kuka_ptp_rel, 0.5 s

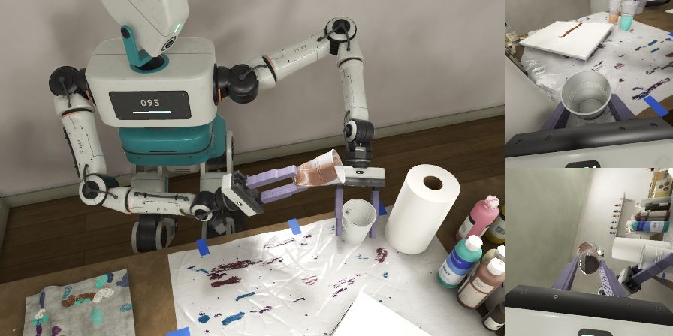R joints 55 -14 -79 71 40 24 -72, 384 368 966, 8 87 49, -4 49 -87, 50. L joints 55 120 -77 118 -64 15 -23, 418 528 795, 79 -7 -61, -9 -100 0, 73. Torso joints 167. Camera 978 268 1652, -68 0 -74, 1 100 -1

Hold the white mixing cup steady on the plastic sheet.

R: PTP_REL {A1 2.50, A2 -0.46, A3 -3.62, A4 -1.88, A5 0.97, A6 -7.99, A7 1.76}
R: GRIP(49.1)
L: GRIP(72.2)
